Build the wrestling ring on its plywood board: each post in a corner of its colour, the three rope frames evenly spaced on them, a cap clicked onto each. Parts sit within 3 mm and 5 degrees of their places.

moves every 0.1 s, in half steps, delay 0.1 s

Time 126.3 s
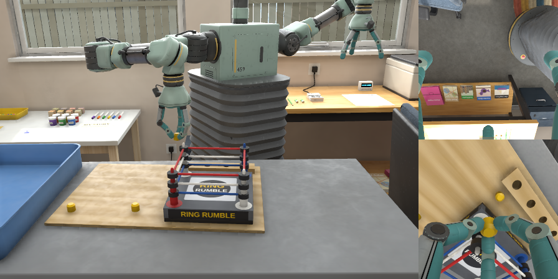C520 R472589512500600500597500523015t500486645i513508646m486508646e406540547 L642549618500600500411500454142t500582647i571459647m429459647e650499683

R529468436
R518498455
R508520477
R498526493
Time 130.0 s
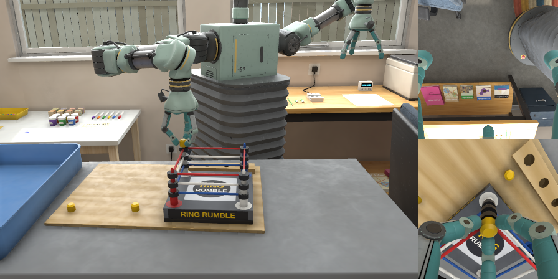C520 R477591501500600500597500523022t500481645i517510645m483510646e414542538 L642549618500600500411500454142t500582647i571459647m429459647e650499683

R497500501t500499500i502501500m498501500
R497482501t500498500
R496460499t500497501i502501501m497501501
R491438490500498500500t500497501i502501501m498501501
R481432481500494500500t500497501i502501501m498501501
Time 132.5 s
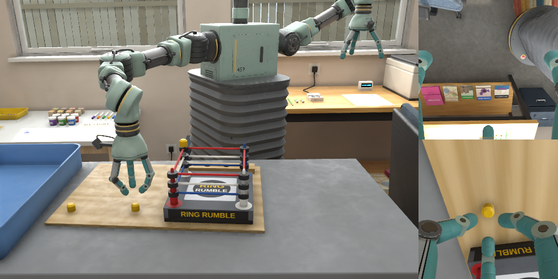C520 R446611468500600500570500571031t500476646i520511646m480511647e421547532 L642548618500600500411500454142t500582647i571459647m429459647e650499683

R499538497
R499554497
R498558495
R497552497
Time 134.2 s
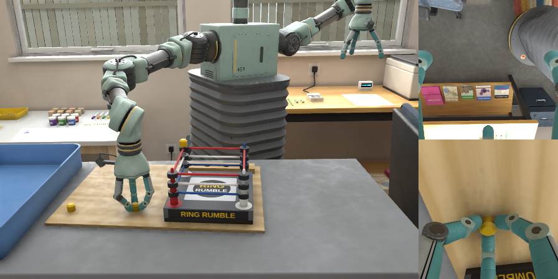C520 R446623468500600500570500571018t500482647i515509647m486508648e423553532 L642549618500600500411500454142t500582647i571459647m429459647e650499683

Rt500528481i466480470m534480470
Ri466481471m533481471
hold
Rt500526483
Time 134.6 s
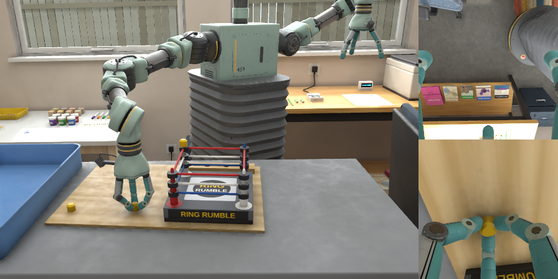C520 R446623468500600500570500571015t500484645i514508646m488507646e423553532 L642549618500600500411500454142t500582647i571459647m429459647e650499683

hold
hold
R497482497
R497456497
R497424497
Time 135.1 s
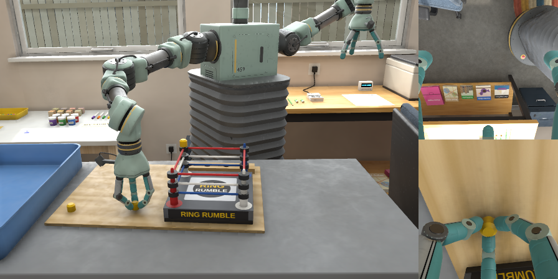C520 R446621468500600500570500571015t500484645i513509646m488508646e423552532 L642549618500600500411500454142t500582647i571459647m429459647e650499683

R499404497
R501388498
R506384496
R524390492501498498500
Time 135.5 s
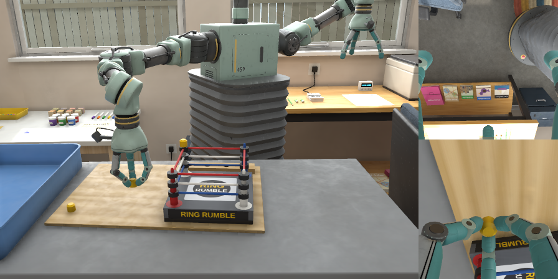C520 R446603468500600500570500571015t500484645i513509646m488508646e420545532 L642548618500600500411500454142t500582647i571459647m429459647e650499683

R547402487501494498500e531444479
R574426482501482498500
R595452478502470501500
R609476475502464501500
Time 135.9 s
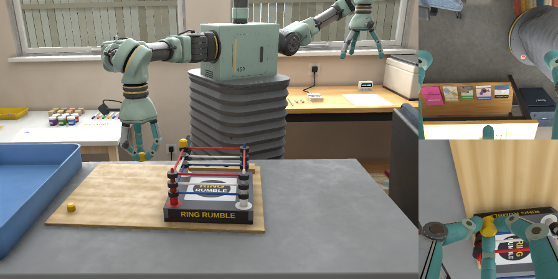C520 R456586466501600500565500576015t500484645i513509646m488508646e424537530 L642548618500600500411500454142t500582647i571459647m429459647e650499683

R617490475500466500500i467479471m532480472
R619496474500468500500
R621498475500470500500
R622498473501468498500
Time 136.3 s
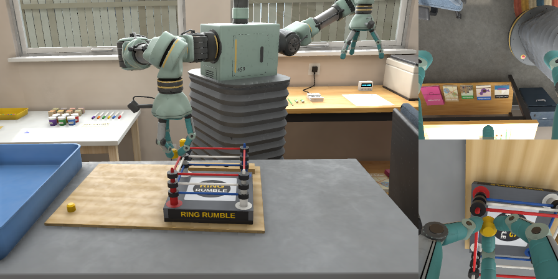C520 R477583461500600500547500588015t500484645i514508646m488507646e437535522 L643549618500600500411500454142t500582647i571459647m429459647e650499683

R621498475499468497500
R619496474498468499500
R617496474498470499500
R608498477500472500500
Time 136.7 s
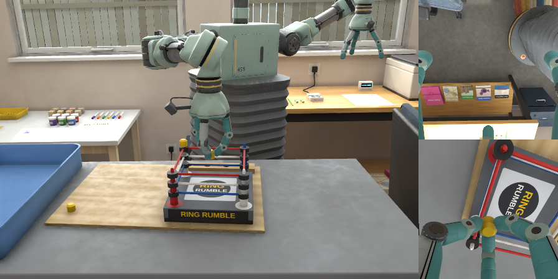C520 R500582457500600500529500596015t500484645i514508646m488507646e456533515 L643549618500600500411500454142t500582647i571459647m429459647e650499683

R592502479500474500500
R562516486500482500500
R535526491
R512526496
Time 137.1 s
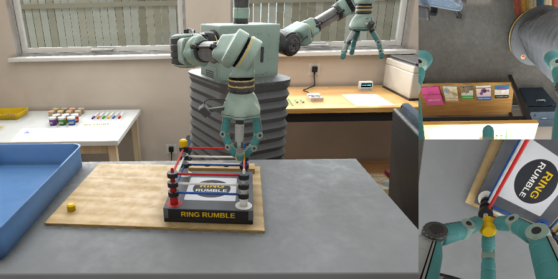C520 R516583454500600500515500599015t500484645i514508646m488507646e476532513 L643549618500600500411500454142t500582647i571459647m429459647e650499683

hold
hold
hold
hold
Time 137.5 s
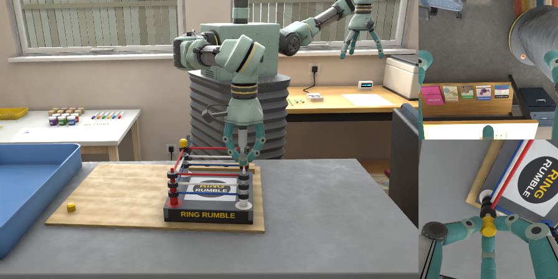C520 R517585453500600500515500599015t500484645i514508646m488507646e478533513 L642548618500600500411500454142t500582647i571459647m429459647e650499683

hold
R500512500
R500522500
R500530500
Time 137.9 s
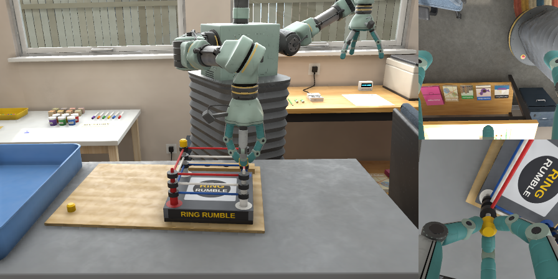C520 R517587453500600500515500599015t500484645i514508646m488507646e478534513 L643549618500600500411500454142t500582647i571459647m429459647e650499683

R499530497
R498530499
R498530499
R498532499
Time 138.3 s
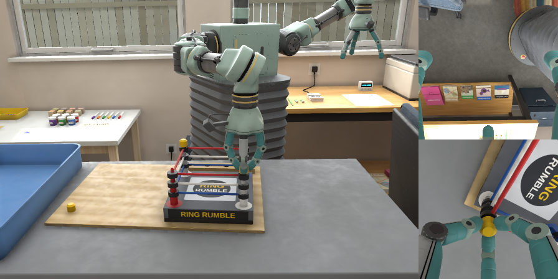C520 R517591453500600500515500599015t500484645i514508646m488507646e478537513 L642549618500600500411500454142t500582647i571459647m429459647e650499683

R498536499
R496538499i467481473m533481472
R495534496
R495522496
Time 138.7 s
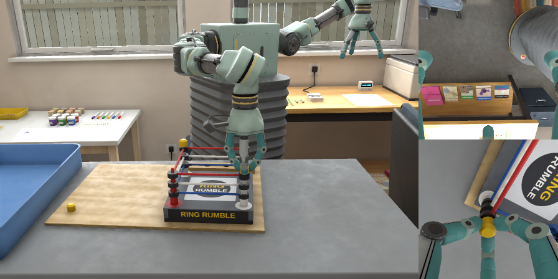C520 R517592454501600499515501599014t500484645i513508645m488507645e478538513 L642549619500600500411499454142t500582647i571459647m429459647e650499683

R495508496
R495496496
R496486499
R498486499
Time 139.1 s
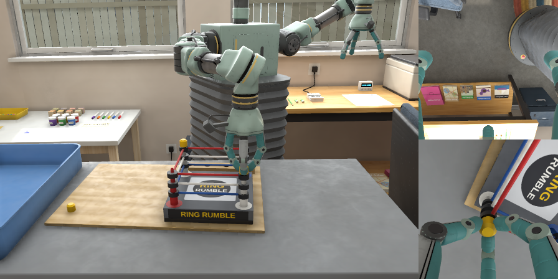C520 R517591453500600500515500599015t500484645i513508645m488507645e478537513 L642549618500600500411500454142t500582647i571459647m429459647e650498683

R497488501
hold
hold
hold
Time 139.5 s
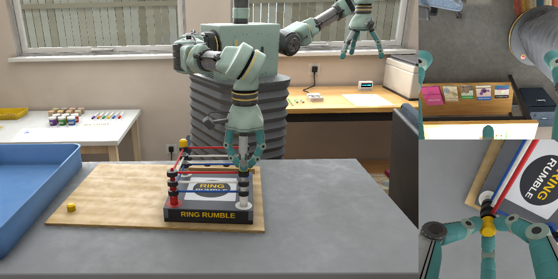C520 R517589453500600500515500599015t500484645i513508645m488507645e477536513 L642548618500600500411500454142t500582647i571459647m429459647e650499683

hold
R498510499
R498516499t500521489i474484481m526485481
R498514499t500507497i490494495m510494495
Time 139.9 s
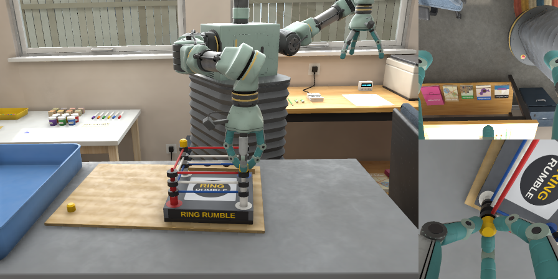C520 R517590453500600500515500599015t500484645i513508645m488507645e477536513 L642549618500600500411500454142t500582647i571459647m429459647e650499683

Rt500499500i501500500m499500500
Rt500498500i501501500m498501500
Rt500498500i502502500m498501500
Rt500499499
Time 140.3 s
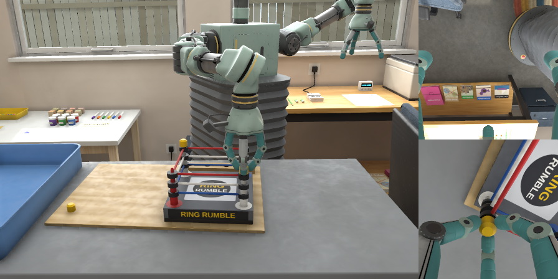C520 R517591453500600500515500599020t500481646i516509646m485508646e477537513 L642549618500600500411500454142t500582647i571459647m429459647e650499683

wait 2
R498498499t500499500i501501500m499501500
R498480499t500500501
R497454501t500500501
R489428513t500499501i503501500m496502500
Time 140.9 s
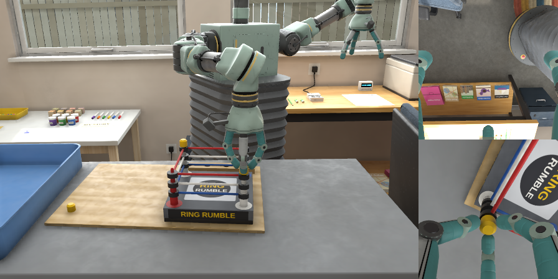C520 R517589453500600500515500599023t500480645i517511646m484509646e478536513 L642549618500600500411500454142t500582647i571459647m429459647e650499683

R479416529500502500500t500501501i498498500m501500500
R463440551500506500500t500501500i497497499m504498499
R452474570501512498500t500511495i484491492m517490492
R442502588503516499500t500501499i498499499m502499499
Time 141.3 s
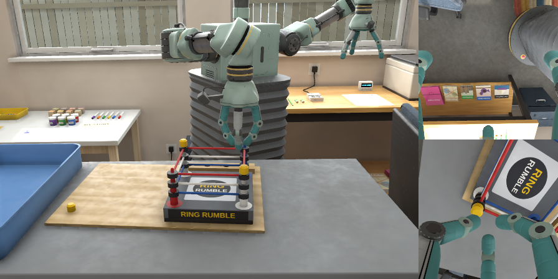C520 R513576459500600499517501599021t500481646i516509646m485509646e469528514 L643549618500600500411500454142t500582647i571459647m429459647e650499683

R436510598503516499500t500510496i488493494m511493494e399514522
R430514607502516501500t500496503i506503504m492504504
R429514611500518500500t500501500i498499500m502499500
R428514613501518498500t500495504i507504505m492505505
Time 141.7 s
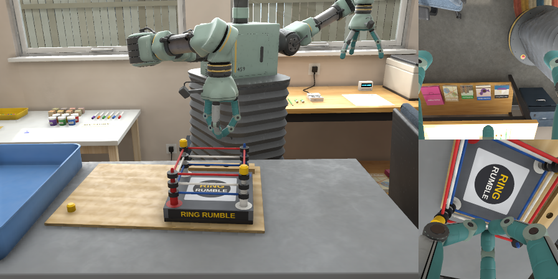C520 R502577477500600499527501596007t500486644i509505643m491505643e445532519 L642548618500600500411500454142t500582647i571459647m429459647e650499683

R428514613503518499500i505503503
R429516611503516499500t500498502
R429516611503518499500
R430520609503518499500m499501500
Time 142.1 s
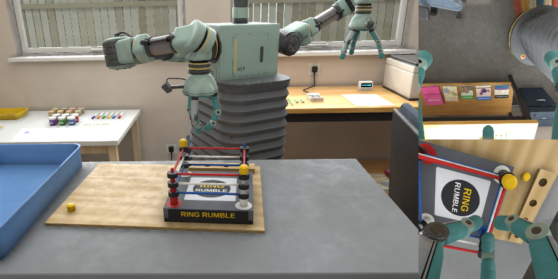C520 R489579498500600499537501593018t500483647i514508647m486508647e425535529 L642549618500600500411500454142t500582647i571459647m429459647e650499683

R430528607504518499500
R441550589502514501500
R460584558
R480612527
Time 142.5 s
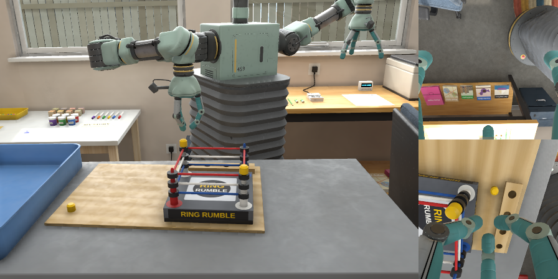C520 R478585516500600499547501588018t500483647i515509647m485509647e410538542 L642548618500600500411500454142t500582647i571459647m429459647e650499683

R493622508503500499500
R499610502503500499500
R500586500
R500556500
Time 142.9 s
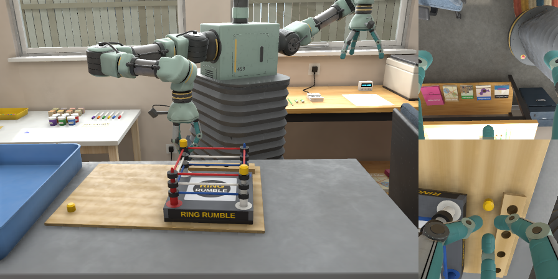C520 R477606518500600500547500588019t500483647i515509647m485509647e407543545 L642549618499600500411500454142t500582647i571459647m429459647e650499683

R497528501
R497512501
hold
hold
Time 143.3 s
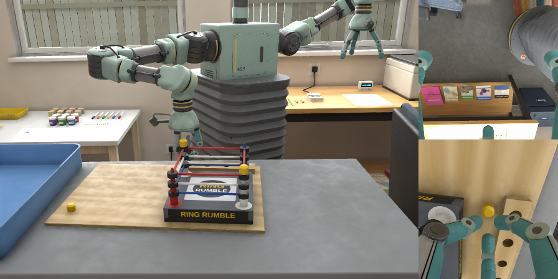C520 R477610519500600500547500588019t500483647i515509647m485509647e408545544 L642548618500600500411500454142t500582647i571459647m429459647e650499683

R498520499
R498538499
R498548499
R498546499
R498540499
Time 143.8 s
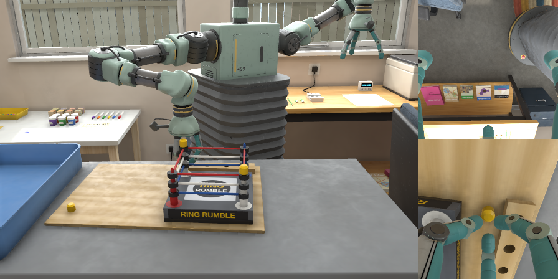C520 R477615518500600500548500588019t500483647i515509647m485509647e408546544 L642549618500600500411500454142t500582647i571459647m429459647e650499683

R498536499
R497526501
hold
R490506499
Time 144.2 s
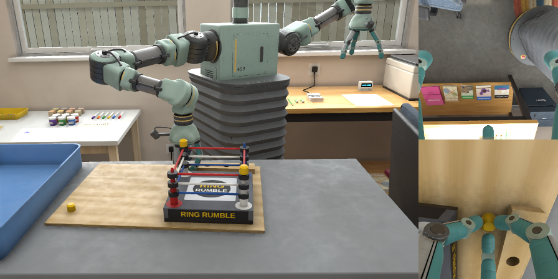C520 R477621518500600500547500588019t500483647i515509647m485509647e409548543 L642549618500600500411500454142t500582647i571459647m429459647e650499683

R482504496
R477504494
R476504496t500496500i503502500m497502500
Rt500495500i504502500
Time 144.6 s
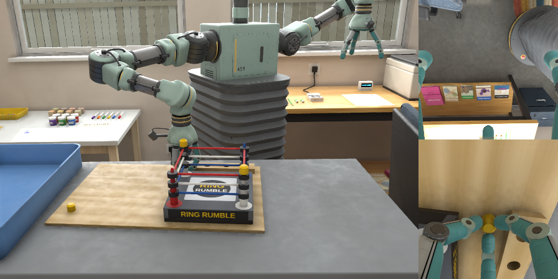C520 R475621518500600500548500588019t500483647i515509647m485509647e408548545 L642549618500600500411500454142t500582647i571459647m429459647e650499683

R492504499m497502500
hold
hold
R498510499
R498516499t500505500i496498500m504498500
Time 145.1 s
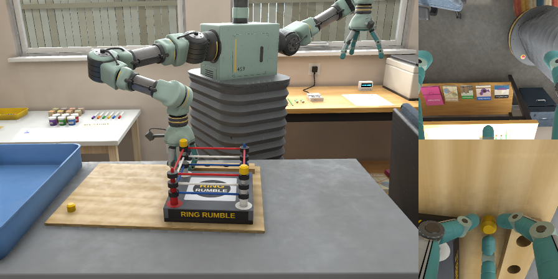C520 R473621518500600500547500588027t500478647i519511647m482511647e407547546 L642549618500600500411500454142t500582647i571459647m429459647e650499683

Rt500506500m505497500
Ri495497500
Rt500506500i495497500m505497500
Rt500506497i492496496m508495496
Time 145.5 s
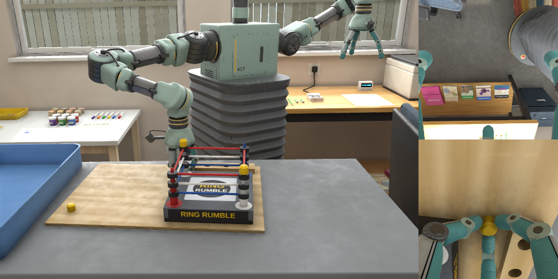C520 R473623518500600500548500588020t500483647i516509647m485509647e407548545 L642549618500600500411500454142t500582647i571459647m429459647e650499683

Rt500517491i478488486m522487486
Rt500527482i467481473m533481473
Rt500529480i466480470m535480469
hold
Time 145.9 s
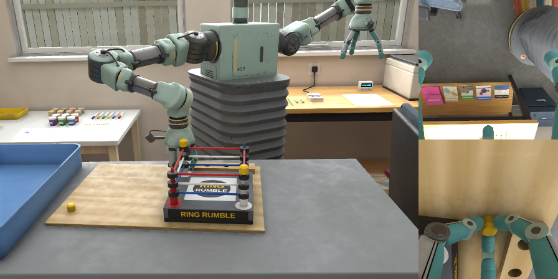C520 R473623517500600500547500588015t500485646i514508646m486508646e407548545 L642549618500600500411500454142t500582647i571459647m429459647e650499683

Rt500527482m534480470
Rt500526483
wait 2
R497482501
R497456501
